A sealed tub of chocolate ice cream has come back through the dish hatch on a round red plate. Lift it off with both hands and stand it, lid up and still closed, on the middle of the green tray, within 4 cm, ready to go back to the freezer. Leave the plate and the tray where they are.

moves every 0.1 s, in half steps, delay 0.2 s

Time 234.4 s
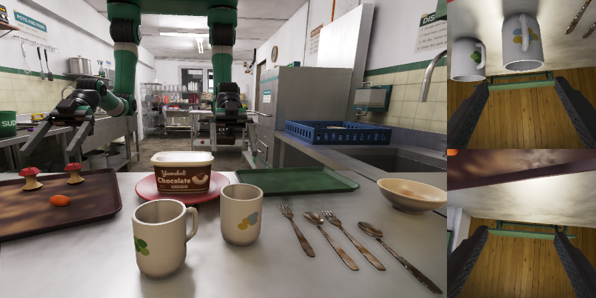C513 R406530361506554416600500507080e399508473 L506530368506554416600500507080e498508480

hold
B499505499
B495517496
B490532493
B487545491
B485552489
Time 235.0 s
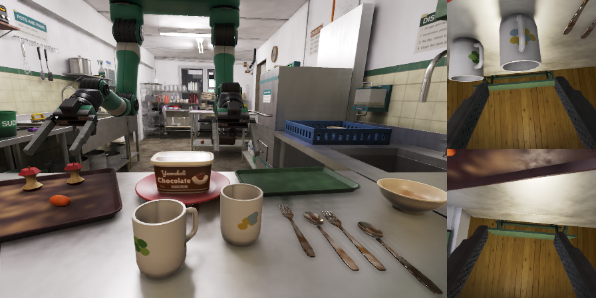C513 R411530364505554416600500506080e404508475 L511530370505554416600500506080e504508481

B485553489
B487545490
B491532493
B495516496
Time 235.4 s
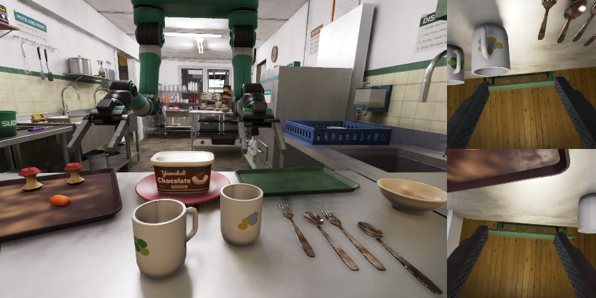C513 R428530373503554416600500503080e424508484 L528530376503554416600500503080e524508487

hold
hold
hold
hold
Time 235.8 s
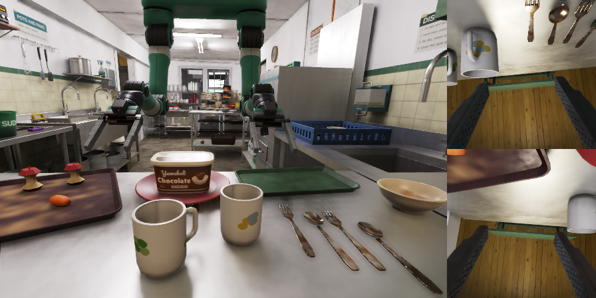C513 R431530374502554416600500502080e428508486 L530530376502554416600500502080e528508488

hold
R499498502494498513460 L497498503494502487460
R498496506487496527460 L494496506488504475460
R499494510476494547460 L490494511478508454460
R498492512469490561460 L486492516472512440460
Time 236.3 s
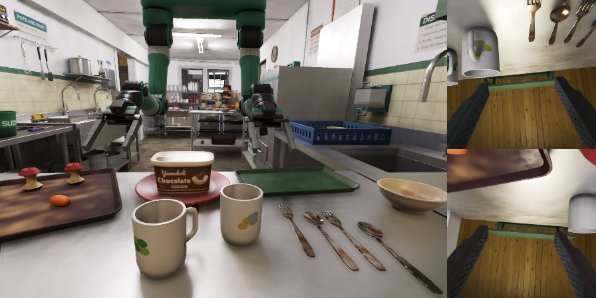C513 R430530374501553415600503503076e428508487 L530530376503553415600497502079e527508489

R499492515465484572460 L481492519468516428460
R501490517464480581460 L478490522467522423460
R502488518463476583500 L473490523466528419470
R508490520465472585500 L471490524466532419500
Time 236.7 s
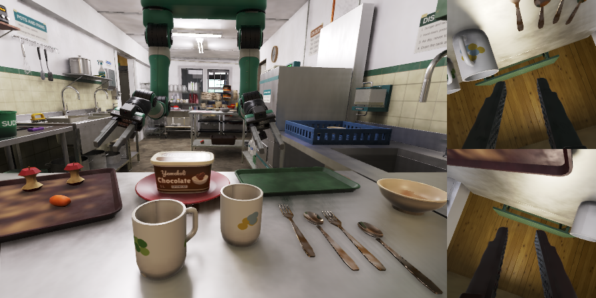C513 R430529376491537408594535505018e429510495 L528529379512538408594466499023e526510497

R510490520469468585500 L466490524469536418500
R511492523471466585500 L464492526471538418500
R511494523473462586500 L464494526475542420500
R511496523475460585500 L463496528477544420500
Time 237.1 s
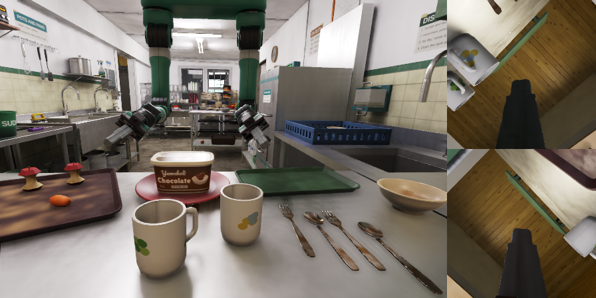C513 R431527379493515401567574507000e428511501 L524527382508516402570429494000e526511504

R513500523478458583500 L461500527480548421500
R515502524482456583500 L461502529483550420500
R517506525487452582500 L461508529487552421500
R516510527489450581500 L460512531491552421500
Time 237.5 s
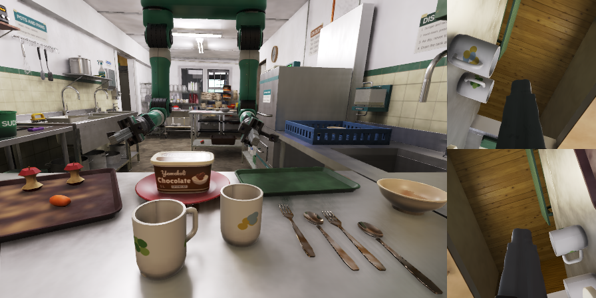C513 R432526382511502401526596505000e427511504 L518526386489503401531405493000e527512508

R516514527494448580500 L462514531495552422500
R516518527496446579500 L464518530499552422500
R516520527500446580500 L467520529502554420500
R514524526505444580500 L469524528506554422500
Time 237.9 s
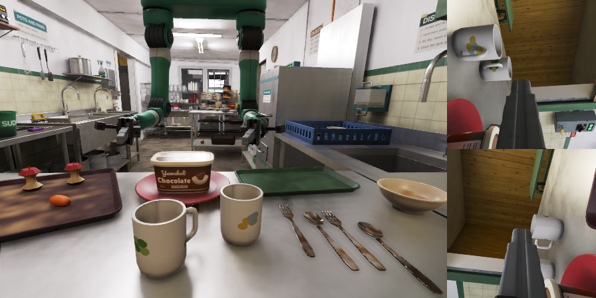C513 R435527386535506407481598499000e425511502 L512527391464509407487401496000e528512508

R512526525510444577500 L471526528509552423500
R511528525514444577500 L474528527513550424500
R508530526519442574500 L478528526516548423500
R506530525524442572500 L481528525519548426500
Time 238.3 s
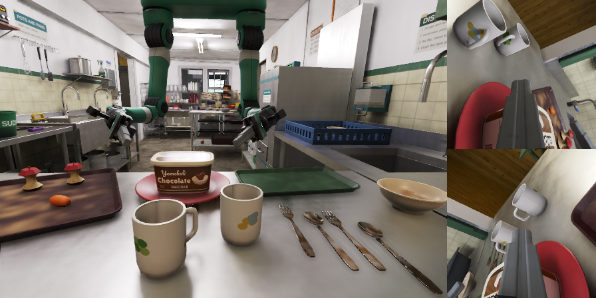C513 R437530390554527421444582489000e422510496 L507531396447530421447415503000e529511503

R506530525528446567500 L484528522522544429500
R505528523531450559500 L489524520523538438500
R504522520530460548500 L492520516522530448500
R501516515526470536500 L494516513519522462500
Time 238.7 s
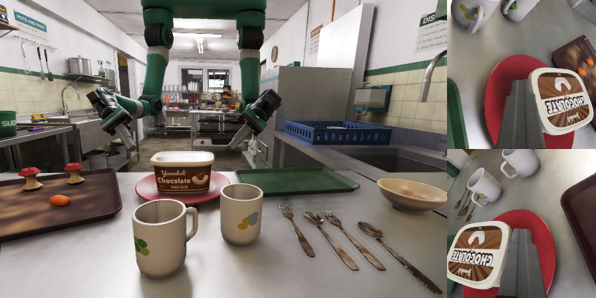C513 R439535394559558443422558477000e419507484 L504535399447559439420441513000e529510494

R502510511518480523500 L496510507512514477500
hold
L499502502
hold
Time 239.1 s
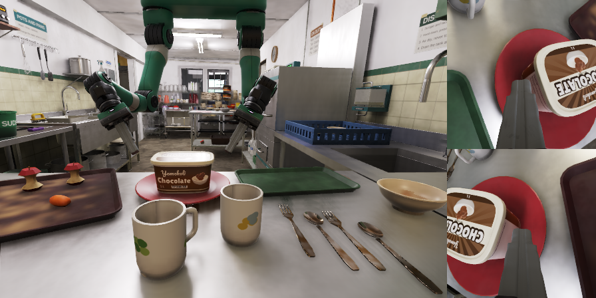C513 R439538396554575461416545470000e419504477 L503538401454574451411457518000e528508488

hold
R502512501501500498500 L497512501502500501500
R506526502503500497500 L496526501504500501500
R512546502506498496500 L490546503505502504500
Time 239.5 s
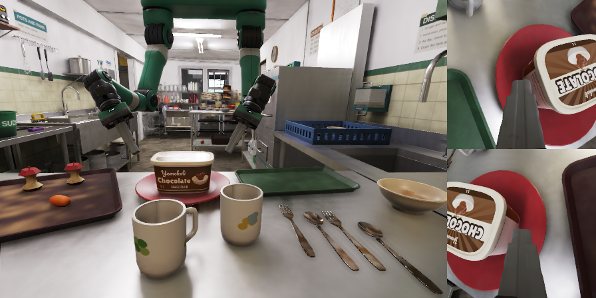C513 R439538397554576463416544469000e419503476 L503538401454575452411458518000e528508488

R518560504508498496500 L487562502507502504500
R524570504508498496500 L480570502508502507500
R530570506508498496500 L474570502508502507500
R537558504506498496500 L466556501508502507500
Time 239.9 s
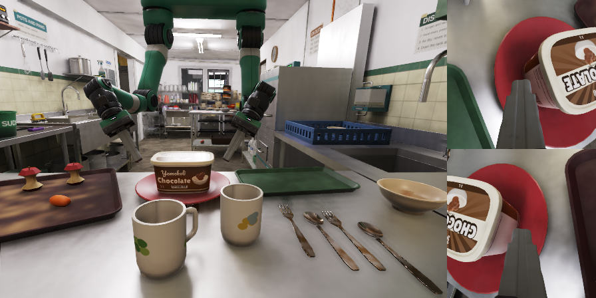C513 R441546397556576466417547470000e419503476 L501546402452576455412455518000e528508488

R541540503506498496500 L460540499507502504500
R539522503506498496500 L461522497505502504500
R535512503 L465512498
R527506503 L473504497
